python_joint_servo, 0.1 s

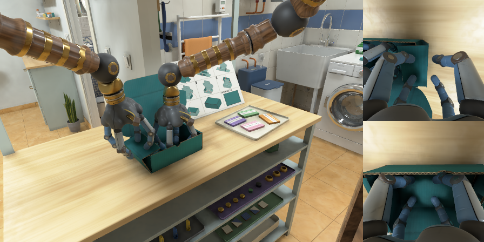R joints 33 53 -108 83 53 -71 15, 608 -77 881, 0 0 -100, 68 73 0, 69, tips 0 -44 178, 45 0 179, 0 45 179, -44 0 179. L joints 36 72 -122 95 70 -51 26, 601 89 949, 1 -18 -98, -74 66 -13, 68, tips 0 44 179, 44 1 178, 0 -44 178, -44 0 179. Torso joints 624. Base. Camera -68 329 1377, 75 -49 -44, -57 -82 -4
right.servo_j([0.579, 0.932, -1.893, 1.445, 0.934, -1.233, 0.259])
right.gripper.move(0.069)
right.move_thumb(0.000, -0.044, 0.178)
right.move_index(0.045, 0.000, 0.179)
right.move_middle(0.000, 0.045, 0.179)
right.move_ring(-0.044, 0.000, 0.179)
left.servo_j([0.632, 1.254, -2.134, 1.657, 1.220, -0.898, 0.455])
left.gripper.move(0.068)
left.move_thumb(0.000, 0.044, 0.179)
left.move_index(0.044, 0.001, 0.178)
left.move_middle(0.000, -0.044, 0.178)
left.move_ring(-0.044, 0.000, 0.179)
torso.move(0.624)
base.move(0.000, 0.000, 0.000)

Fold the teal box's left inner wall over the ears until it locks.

right.servo_j([0.572, 0.928, -1.892, 1.430, 0.938, -1.230, 0.252])
right.gripper.move(0.070)
right.move_thumb(0.000, -0.044, 0.179)
right.move_index(0.045, 0.001, 0.179)
right.move_middle(0.001, 0.045, 0.180)
right.move_ring(-0.046, 0.001, 0.180)
left.servo_j([0.623, 1.240, -2.139, 1.631, 1.216, -0.896, 0.446])
left.gripper.move(0.069)
left.move_index(0.044, 0.000, 0.179)
left.move_middle(0.000, -0.045, 0.179)
left.move_ring(-0.045, 0.000, 0.179)
torso.move(0.623)
